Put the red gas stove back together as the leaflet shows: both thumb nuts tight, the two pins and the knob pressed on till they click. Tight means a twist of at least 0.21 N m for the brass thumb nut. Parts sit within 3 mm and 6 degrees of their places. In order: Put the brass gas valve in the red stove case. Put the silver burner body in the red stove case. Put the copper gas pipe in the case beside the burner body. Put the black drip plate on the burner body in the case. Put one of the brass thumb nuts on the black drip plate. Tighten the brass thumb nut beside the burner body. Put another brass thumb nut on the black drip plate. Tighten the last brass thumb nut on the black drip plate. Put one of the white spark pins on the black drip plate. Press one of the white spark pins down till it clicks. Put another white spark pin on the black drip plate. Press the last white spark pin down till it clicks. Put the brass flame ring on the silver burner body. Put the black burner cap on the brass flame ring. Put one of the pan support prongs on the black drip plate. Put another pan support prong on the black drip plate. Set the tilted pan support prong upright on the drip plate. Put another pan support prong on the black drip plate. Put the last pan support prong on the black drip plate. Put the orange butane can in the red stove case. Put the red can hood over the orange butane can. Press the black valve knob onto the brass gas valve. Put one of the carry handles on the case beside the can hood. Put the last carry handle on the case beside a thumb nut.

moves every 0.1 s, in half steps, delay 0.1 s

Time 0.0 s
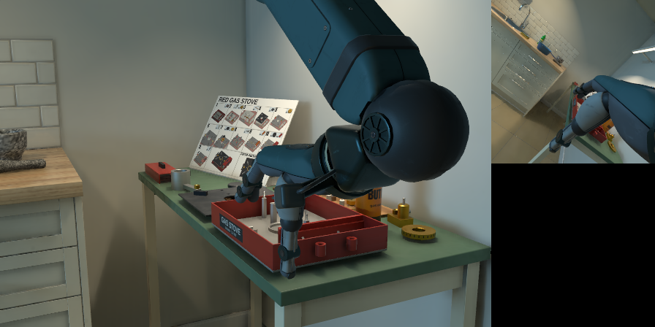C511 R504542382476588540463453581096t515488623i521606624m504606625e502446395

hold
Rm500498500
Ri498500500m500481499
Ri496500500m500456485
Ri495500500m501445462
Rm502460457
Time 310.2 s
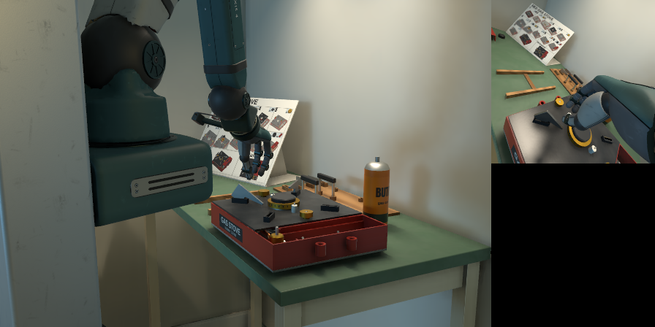C511 R501557528495596528557479580014t515532624i521561625m504561625e479429465

hold
hold
hold
hold
R497516503499500502500
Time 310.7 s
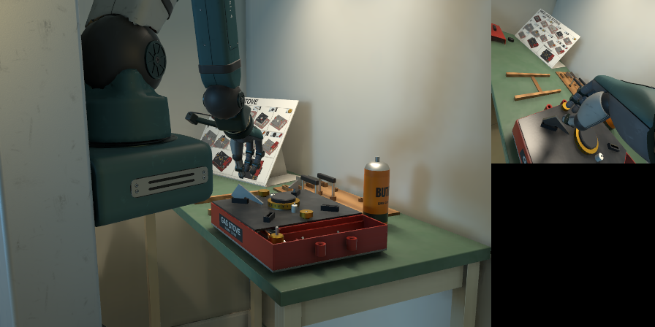C511 R499557530495596528555479581014t515532624i521561625m504561625e479429465

R494532504497500503500
R492538504
R492536504
R494532504500498500500
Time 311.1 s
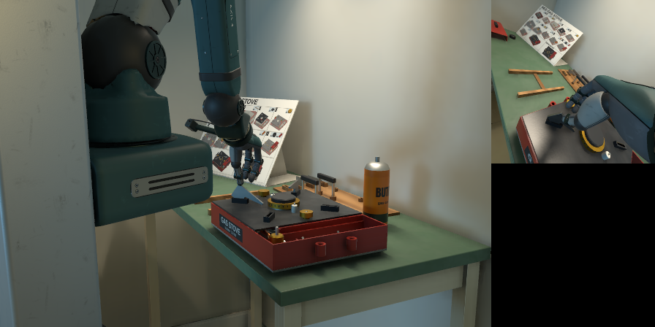C511 R497563531493596527555481581014t515532624i521561625m504561625e480434471

R495526503
hold
R500504500
hold
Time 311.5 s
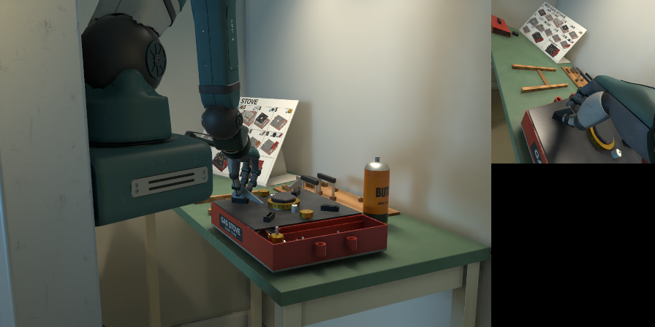C511 R496568531493596527554481582014t515532624i521561625m504561625e481437474

hold
Rt500505500i500496500m500495500
hold
Ri500496500m500495500
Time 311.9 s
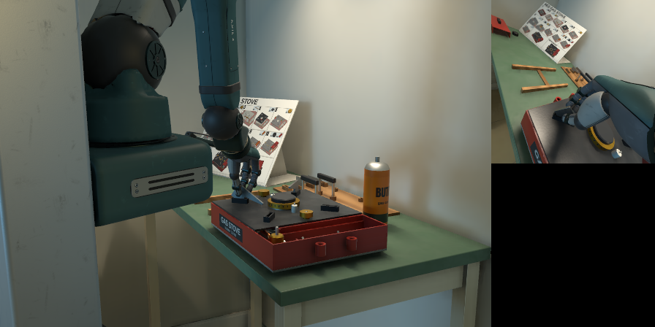C511 R497568531493596527554481582007t515536624i521559625m504558626e481437474

Rt500504500i500495500m500494500
Rt500499500m500499499
Rt500499500i500495500
Rt500503499i500499500m501497499
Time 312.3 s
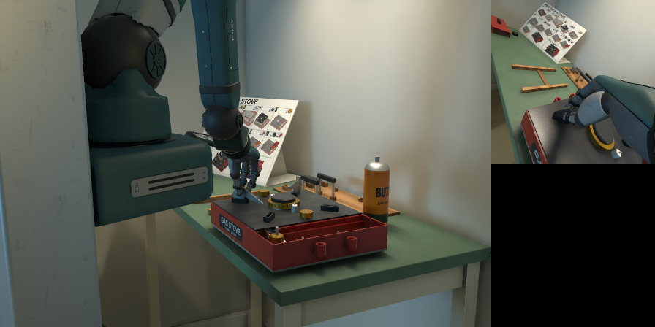C511 R497568531493596527554481582005t515536625i522554626m504556625e481437474

Rt501509497i499497498m501495499
Rt502514496i499494497m500494499
Rt502517494i499491496m500493497
Rt503522491i499488494m500491495
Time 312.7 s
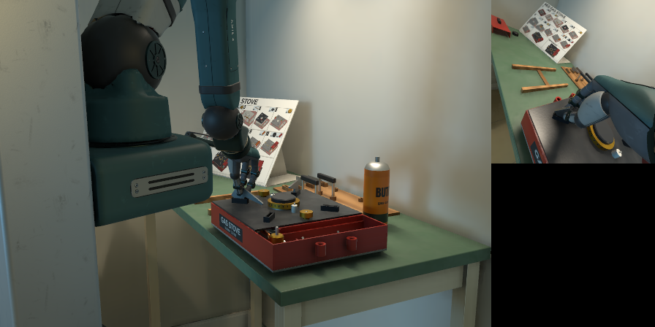C511 R496568531493596527554481582001t515538624i521553625m504555626e481437474

Rt503523491i499487494m501490495
hold
R500496500
R500482500
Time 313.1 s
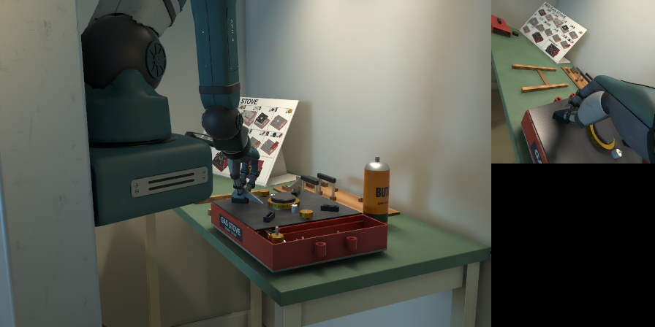C511 R496568531493596527554481582000t515539624i521552624m504555626e481437474

R500464500
R500456500
R501458498
R500474500
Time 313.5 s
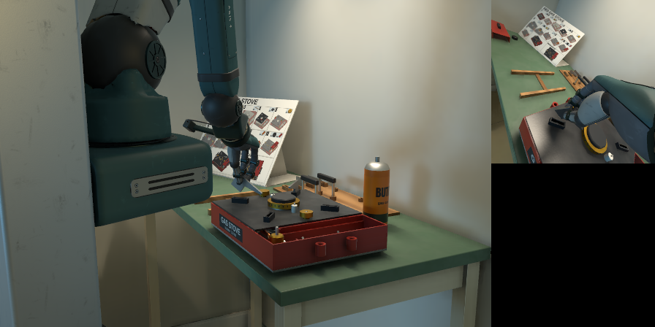C511 R496559531493596527554481582000t515539624i522553625m504554626e478431468

hold
R500500500
hold
R501496498
R505480497498506506500
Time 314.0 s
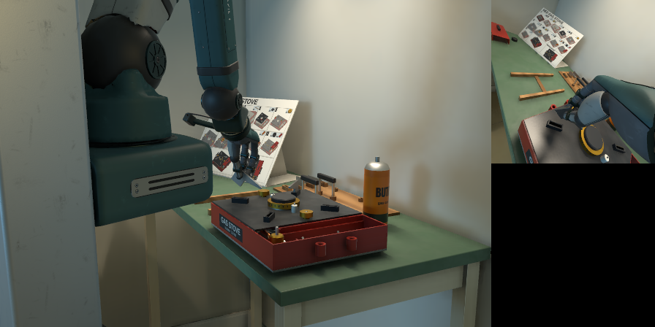C511 R496558531493596527554481582000t515539624i522553625m504554626e478430466

R511466497494512513500
R523474495489524526500
R533490490486538537500
R542498488482548543500
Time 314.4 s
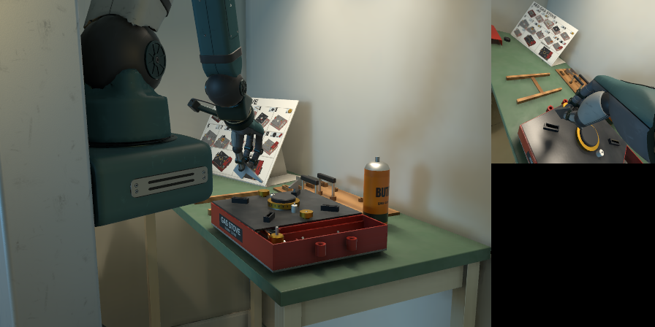C511 R499553531486596524564491576000t515539624i522553625m504554626e477426461

R547500486479554546500
R548500482477560545500
R548500482478562543500
R548502482477562539500
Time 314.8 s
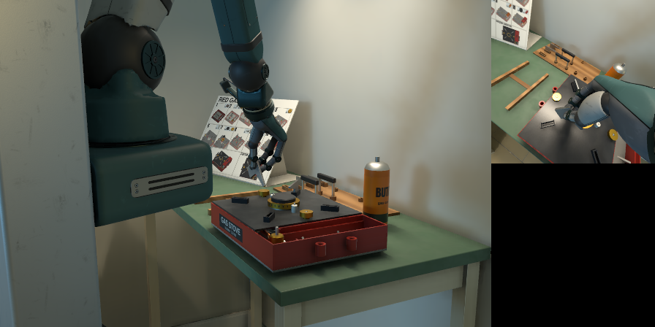C511 R506553528463590520586526544000t515539624i522553625m504554626e481425459

R546502481474562536500
R546502481472564533500
R544500481471566531500
R544500481470566528500
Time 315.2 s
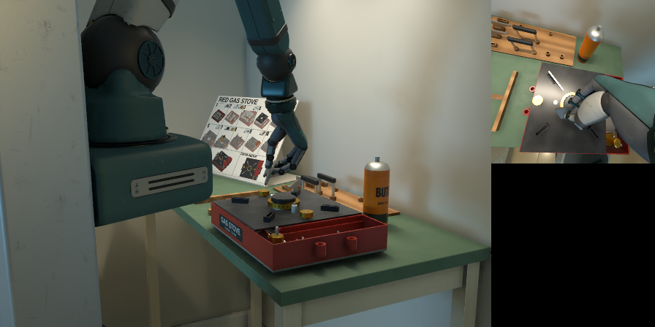C511 R515553524449582526584554493000t515539624i522553625m504554626e486428460

R542500482467566523500
R541502484465564522500
R539502483462564519500
R538500485459564516500
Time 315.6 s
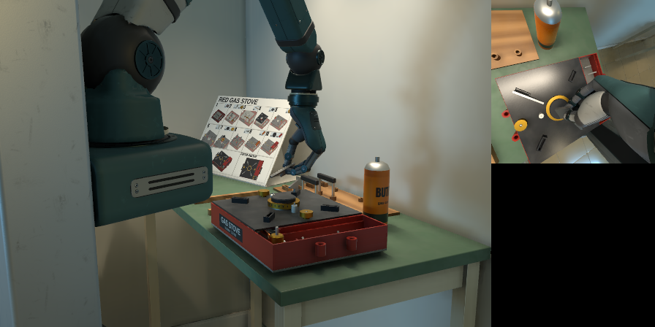C511 R525553521449580532557559442000t515539624i522553625m504554626e494435464

R538498487458564512500
R537500489455562511500
R538500487451560507500
R540500488448556504500
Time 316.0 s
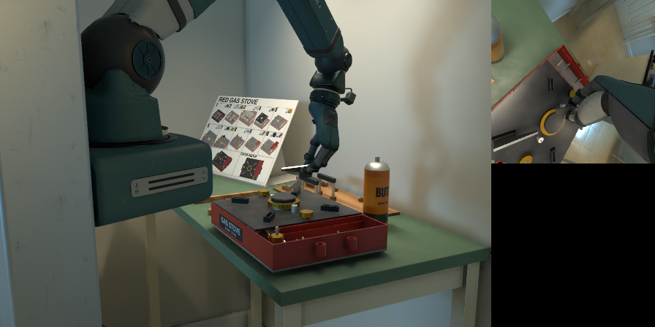C511 R535553517457586527509533406000t515539624i522553625m504554626e505451472

R539502490446552504500
R535520490449546500500
R530540493458536499500
R516550495475520500500
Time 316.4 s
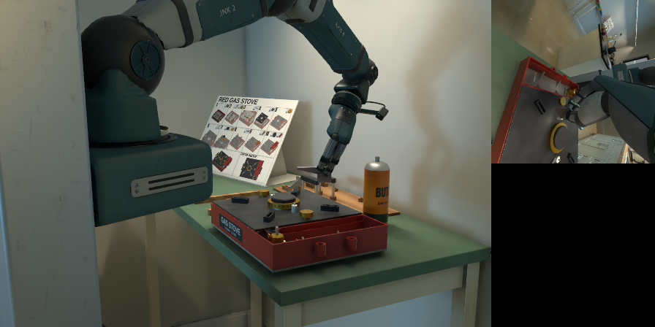C511 R543556514464593507472496404000t515539624i522553625m504554626e514475478

R505550497490508499500
R500532500498502499500
hold
hold
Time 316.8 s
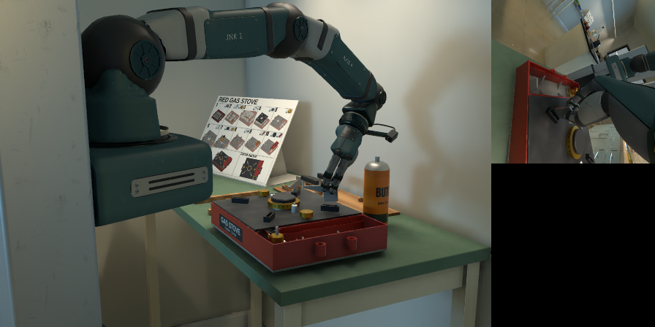C511 R545564513464593501466488407000t515539624i522553625m504554626e515484479

hold
R497504501501502498500
R496512501499502496500
R496514501
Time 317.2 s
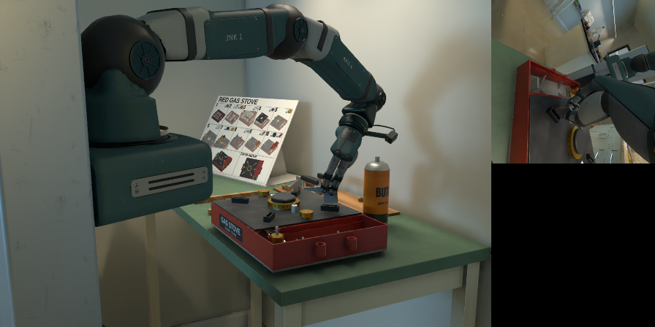C511 R545565513465594502465489407000t515539624i522553625m504554626e515483479

R497512501t503523490i498488495
hold
hold
R501500498
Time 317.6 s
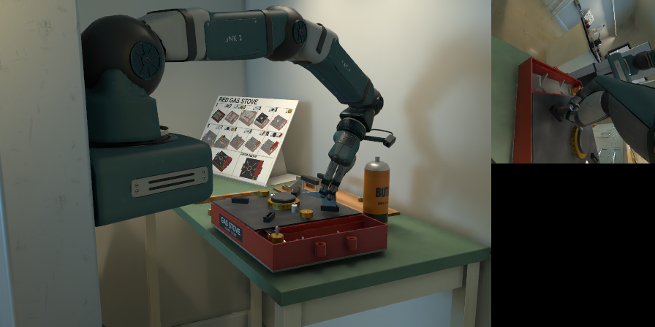C511 R544567514466594502465489407000t515539624i520553625m504554626e514484479

hold
hold
hold
R500508500t502522491i500486494m500492496
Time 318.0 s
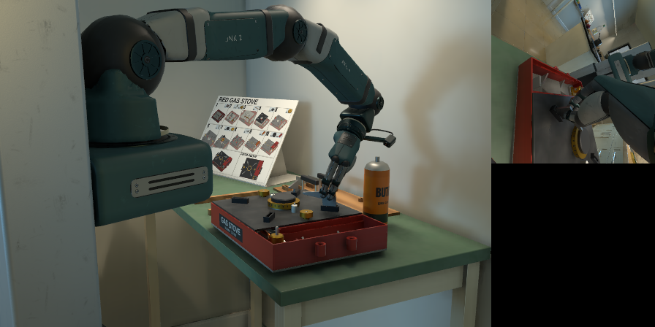C511 R544567514466594502465489407000t515539624i520553625m504554626e515484479

R500514500
hold
R499504497
hold
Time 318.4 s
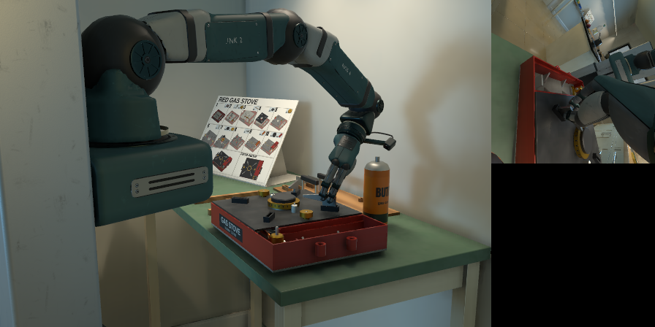C511 R544568514466594502465489407000t515539624i520553625m504554626e515485479

hold
Rt502517493i500490495m501494497
Rt500506498i500496499m500498499
Rt500499500i500501500m500501500
Rt500497500i500503500m500503500
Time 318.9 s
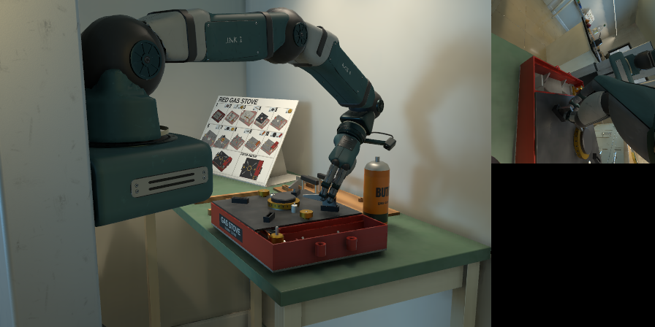C511 R544569513466594502465489407002t515538624i520554625m503554626e515485479

Rt500495500i500505500m500505500
Rt500495500i500506500m500507500
Rt500497500i501504500m500505500
Rm500502500
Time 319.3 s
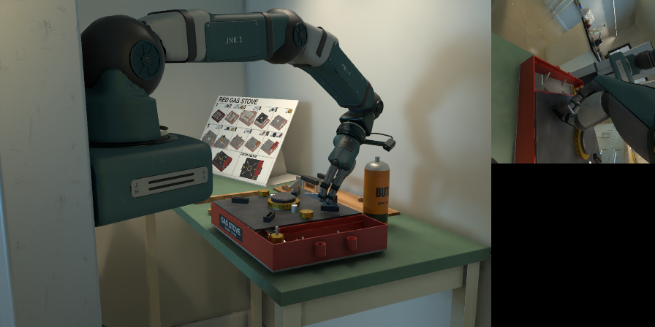C511 R544569513466594502465489407013t515532624i520560625m504561626e515485479

hold
hold
R500496500
R500482500
R500466500
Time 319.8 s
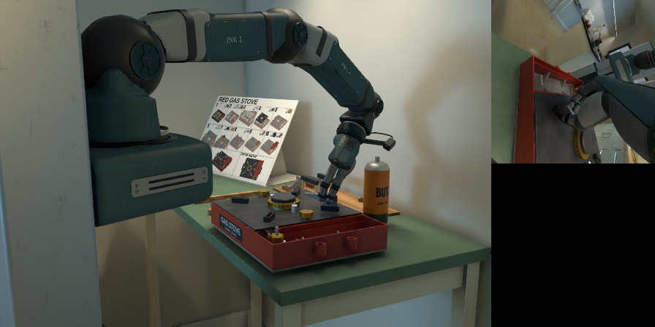C511 R544567513466594502465489407013t515533624i521560625m504561626e515484479

R500460500
R500464500
R500478500
hold
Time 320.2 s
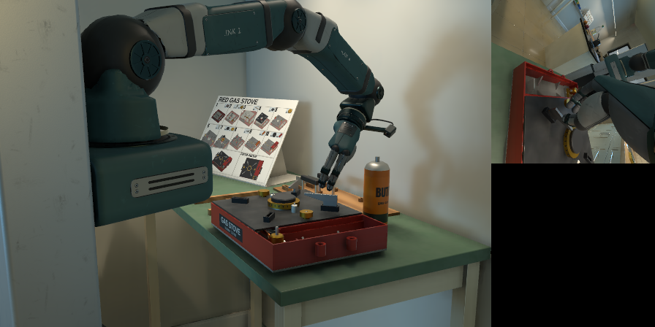C511 R544560513466594502465489407013t515533624i521560625m504561626e514479479

hold
hold
R506482494504498499500i501501501
R515466486513496500500
R532472466527492500500
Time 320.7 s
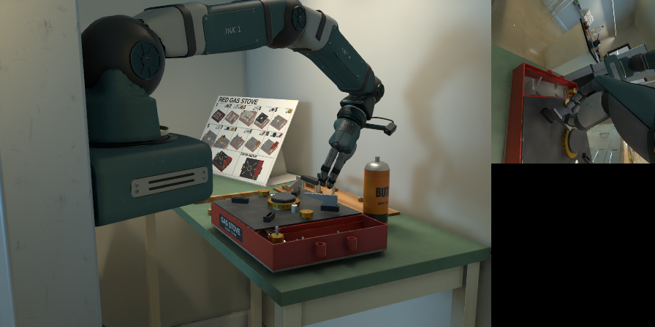C511 R545559513466594503465490407013t515533624i521561625m504561626e514477478

R551490447540486500500
R561498436547480496500
R563500434547478490500
R561498436547474486500
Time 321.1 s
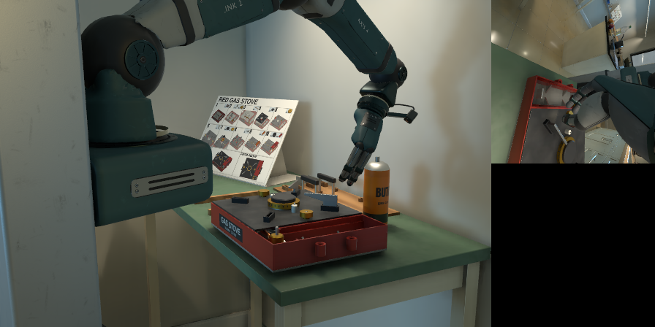C511 R557555502465589528477521405014t515532624i522561626m504561626e518457463

R560500437542472480500
R562500438539470477500
R564500439534466473500
R563500441529464469500
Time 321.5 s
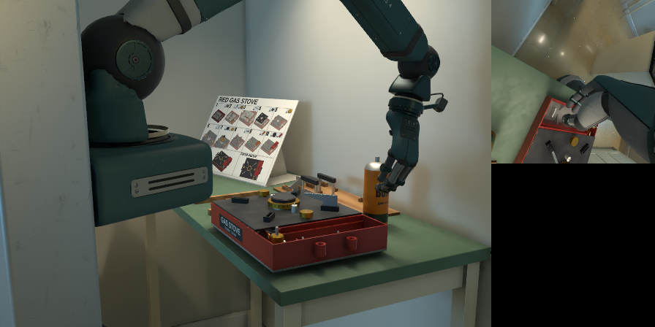C511 R571555488469582548503552414014t515532624i522561626m504561626e519446449

R561500440525464468500
R561498440519462466500
R563500442514462463500
R563500442510462461500
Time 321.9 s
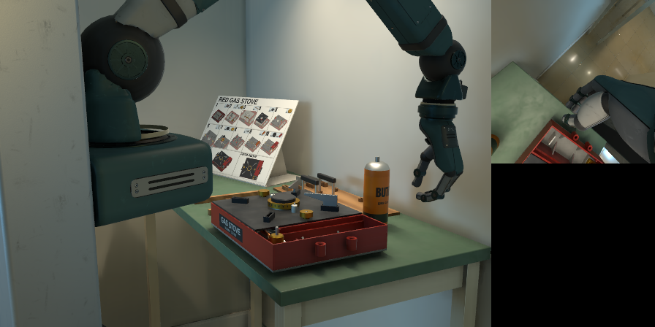C511 R584555476472580554535560428014t515532624i522561626m504561626e520442441

R561500442504462461500
R558500443500464462500
R552504450497470465500
R534520467497480476500
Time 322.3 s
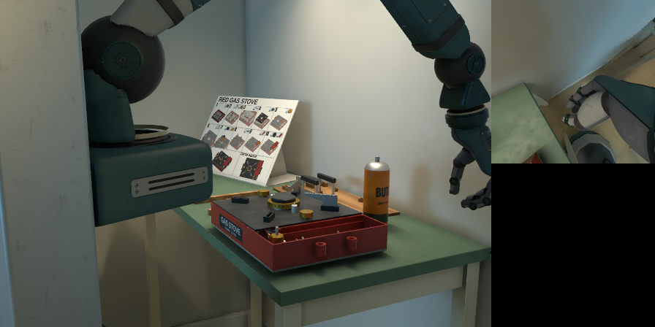C511 R599555463482585549572545448014t515532624i522561626m504561626e521440432

R516532484497490489500
R506524496
hold
R501500498
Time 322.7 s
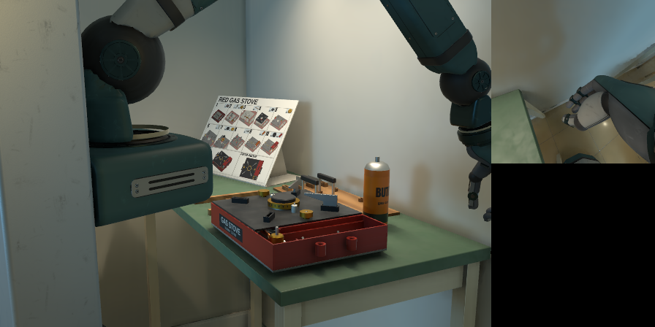C511 R602560459485587547579539452014t515532624i522561626m504561626e523442431

hold
hold
B493500506
B482500518
